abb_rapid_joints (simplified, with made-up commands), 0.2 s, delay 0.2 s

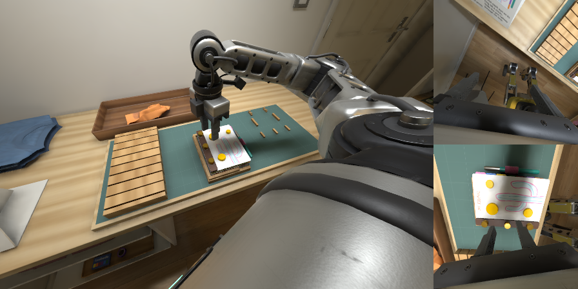R joints 73 64 -63 124 -90 104 154, 357 -251 129, 0 0 -100, -100 9 0, 43. L joints 157 56 -115 111 135 -108 54, 298 249 363, 0 0 -100, 0 -100 0, 110. Torso joints 351. Base. Head -41 48. Camera 100 -52 423, 51 -45 -74, -66 -75 0
T_ROB_R: MoveAbsJ [72.5,63.6,-62.8,124.3,-90.1,103.5,154.1], v10, fine, tool0;
T_ROB_R: g_MoveTo 42.8;
T_ROB_L: MoveAbsJ [157.0,55.8,-114.8,110.6,135.0,-108.1,54.0], v10, fine, tool0;
T_ROB_L: g_MoveTo 110.0;
Set_torso [350.8];
Set_base [0.0,0.0,0.0];
Set_head [-41.4,47.5];

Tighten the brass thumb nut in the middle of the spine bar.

T_ROB_R: MoveAbsJ [74.6,74.0,-57.7,120.5,-84.6,107.4,109.5], v300, fine, tool0;
T_ROB_R: g_MoveTo 53.4;
